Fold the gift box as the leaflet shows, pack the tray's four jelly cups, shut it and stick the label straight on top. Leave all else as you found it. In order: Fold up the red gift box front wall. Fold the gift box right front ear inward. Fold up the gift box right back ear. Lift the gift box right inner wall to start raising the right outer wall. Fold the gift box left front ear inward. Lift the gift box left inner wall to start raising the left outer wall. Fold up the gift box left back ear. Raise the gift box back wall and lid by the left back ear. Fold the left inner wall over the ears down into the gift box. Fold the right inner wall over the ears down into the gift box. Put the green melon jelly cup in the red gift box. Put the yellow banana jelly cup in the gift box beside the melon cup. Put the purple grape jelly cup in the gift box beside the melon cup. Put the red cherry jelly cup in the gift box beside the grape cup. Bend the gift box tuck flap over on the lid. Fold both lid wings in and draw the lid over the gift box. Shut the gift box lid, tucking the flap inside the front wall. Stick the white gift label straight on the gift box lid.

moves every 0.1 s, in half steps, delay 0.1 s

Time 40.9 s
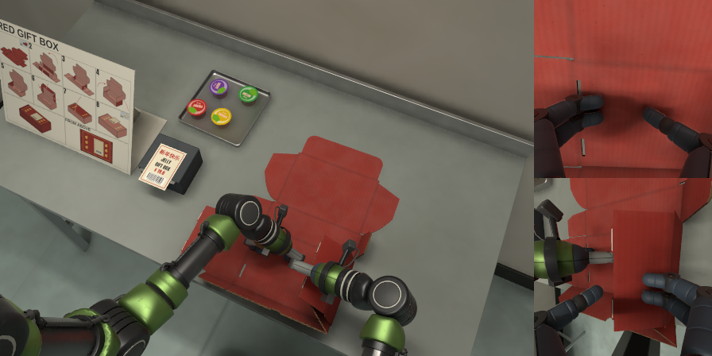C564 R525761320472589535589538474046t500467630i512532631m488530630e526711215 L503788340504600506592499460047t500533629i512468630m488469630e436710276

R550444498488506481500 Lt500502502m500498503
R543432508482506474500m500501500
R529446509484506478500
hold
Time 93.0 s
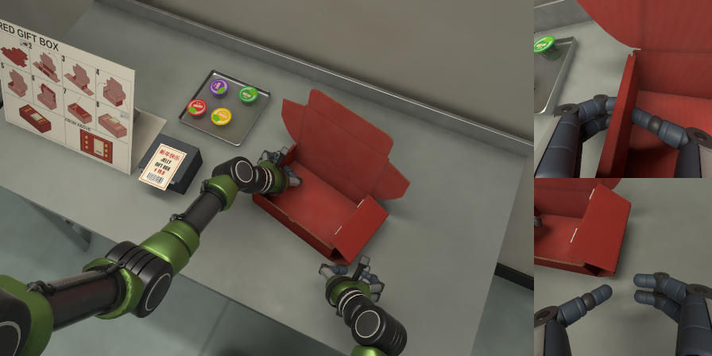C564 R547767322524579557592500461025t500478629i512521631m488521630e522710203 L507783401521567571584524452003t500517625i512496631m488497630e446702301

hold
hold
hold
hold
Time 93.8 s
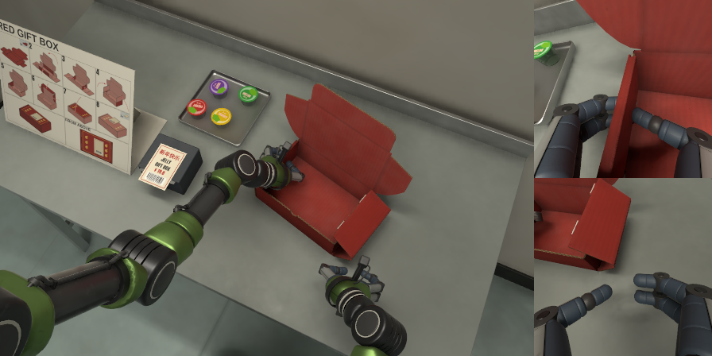C564 R547767322524579557592500461025t500478629i512521631m488521630e522710202 L509782403522568571584524451005t500518626i512495632m488496631e447700304

L497476492492504495500t500503500i500496499m500496499
L491460487483508490500t500508501i500488499m500488499
R498498498 L487448483475510488500t500510502i500483498m500482499
L488444481473512488500t500510503i500488499m500483499
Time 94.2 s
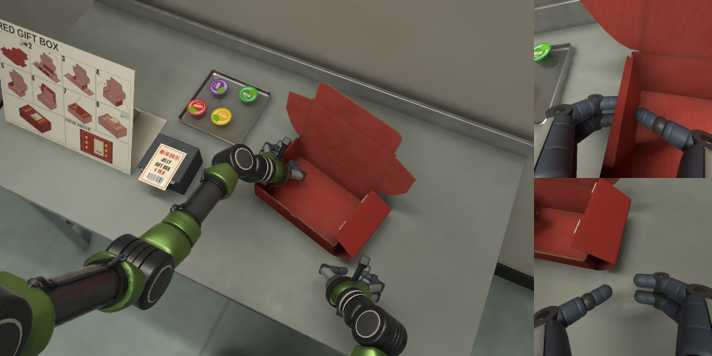C564 R547767322524579557592500461025t500478629i512521631m488521630e522710202 L509777402526571565583518448020t500525627i512487631m488488631e445701302

L487442483473512488500t500508503i500494500m500487499
L487446483475512488500t500496500i500504499m500502499
L491464487483508490500t500492498m500508499
Lt500498500i500499500m500502501
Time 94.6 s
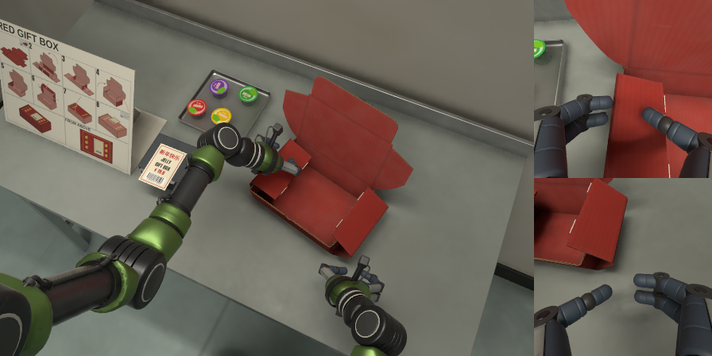C564 R547767322524579557592500461025t500478629i512521631m488521630e522710202 L507767398536578551580502440034t500530629i512480630m488476630e442702302

Lt500496501i500498501
L500498498t500496501
hold
R502498498500500502500t500495500i500504500m500504500 Lt500498500m500501500
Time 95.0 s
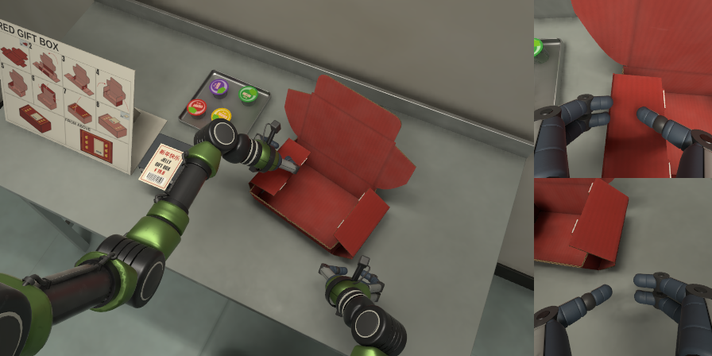C564 R547766322524579557592500461025t500478629i512521631m488521630e522710202 L507766398538579549579500439029t500524629i512480631m488477631e442702303

R512498495496494518500t500489500i500511500m500511500 L500496500t500502500i500497500m500499500
R527494490493486534500 L498492500t500507500i500492500m500494500
R537490487490482545500 L498488500t500509500i500489500m500491500
R541488488490480549500 L498490500t500507500
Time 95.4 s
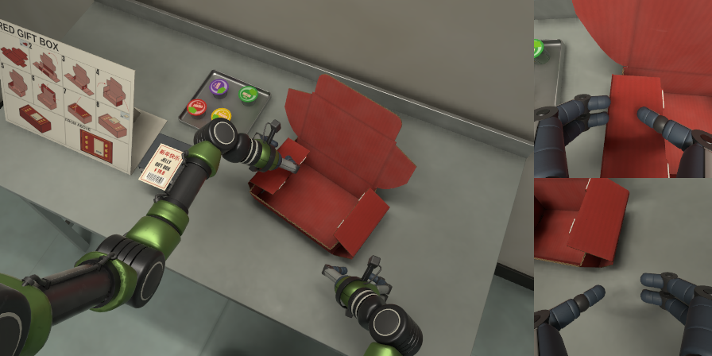C564 R549766321511583555593511466044t500469629i512530631m488530631e522710206 L506766398538579549579500439036t500528629i512475631m488474631e442702303

R541488488489480551500t500499500
R543490486489480551500 L500496498m500498500
R543490486490480549500
R541490488490480545500
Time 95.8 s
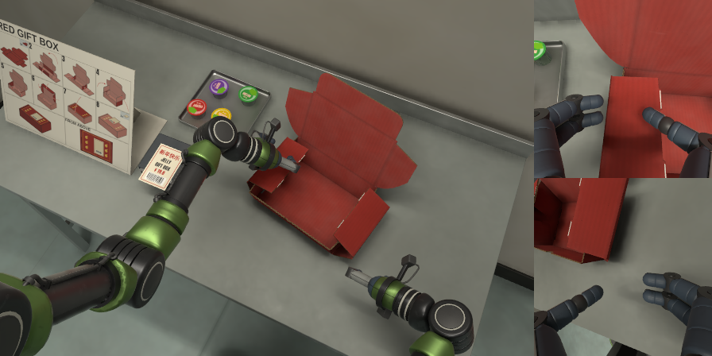C564 R556764319477584549589539475047t500467629i512532631m488532630e528711220 L506765398538579549579500439047t500533629i512468631m488468631e441702303

R529492491493486532500
hold
hold
Lt500501500
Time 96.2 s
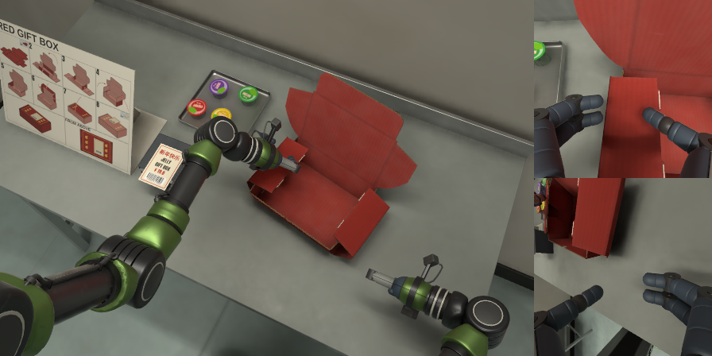C564 R561763317458580544582554480047t500467629i512532631m488532630e538710229 L507765398537579549579500439047t500533629i512468631m488468631e441702302

R498498498
hold
hold
R500498498
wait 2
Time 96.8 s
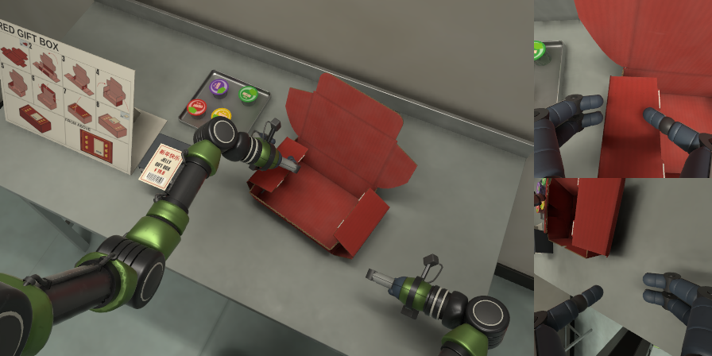C564 R561763317459580544582553480047t500467629i512532631m488532630e538710229 L507765398538579549579500439048t500533629i512468631m488468631e441702302

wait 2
L498498496
Lt500500501 B501501499
L497500494 B502502498
L497500492 B503504497
L495500491500498500500 B503505497
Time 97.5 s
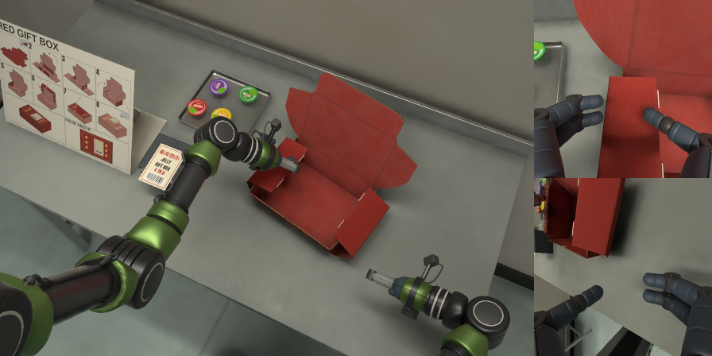C564 R561763317459580544582553480047t500467629i512532631m488532630e538710230 L507765398538579549579500439048t500533630i512468631m488468631e441702303

L493500489t500500499 B504505496
L493500487500498500500 B504506496
L495498486500498500500 B505507495
L493498483500496500500 B505507494
